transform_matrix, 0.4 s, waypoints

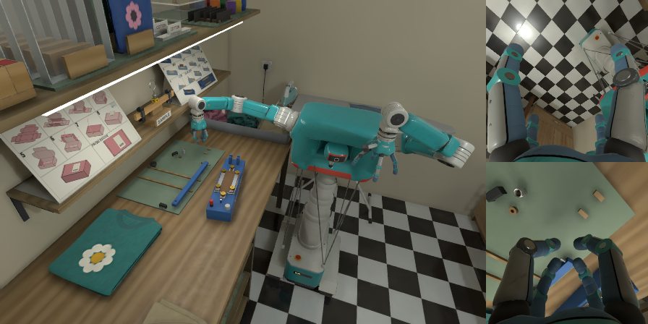R 143 -714 950, -1 1 -100, 11 99 0, 27, tips 0 -20 123, 21 0 123, 0 21 123, -21 0 123. L 398 131 1164, 1 0 -100, 0 -100 0, 126, tips 0 73 123, 73 0 123, 0 -73 123, -73 0 123. Base. Camera 1359 -84 1773, -78 -24 -58, -32 95 4
right matrix: -0.994 0.108 -0.011 0.143 0.108 0.994 0.005 -0.714 0.012 0.004 -1.000 0.950; gripper: 0.027; thumb: 0.000 -0.020 0.123; index: 0.021 0.000 0.123; middle: 0.000 0.021 0.123; ring: -0.021 0.000 0.123
left matrix: 1.000 0.001 0.007 0.398 0.001 -1.000 0.003 0.131 0.007 -0.003 -1.000 1.164; gripper: 0.126; thumb: 0.000 0.073 0.123; index: 0.073 0.000 0.123; middle: 0.000 -0.073 0.123; ring: -0.073 0.000 0.123
base: 0.000 0.000 0.000

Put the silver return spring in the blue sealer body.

right matrix: -0.994 0.108 -0.010 0.142 0.108 0.994 -0.032 -0.734 0.007 -0.033 -0.999 0.923
left matrix: 1.000 0.001 0.008 0.398 0.001 -1.000 0.003 0.131 0.008 -0.003 -1.000 1.164
